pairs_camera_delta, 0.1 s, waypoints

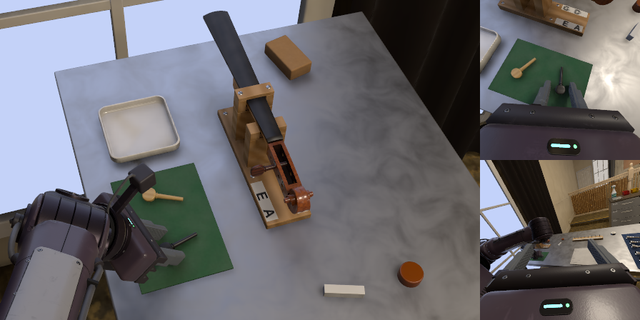R -258 346 274, 74 -45 50, 62 75 -24, 110. L -102 117 927, 46 21 86, 57 67 -47, 37. Camera 832, 6 -60 -80

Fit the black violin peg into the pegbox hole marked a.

R: position x=+0 y=+0 z=+0 | L: position x=+0 y=+0 z=+0 rotation rx=-0.3 ry=+0.3 rz=+0.2 grip=-37
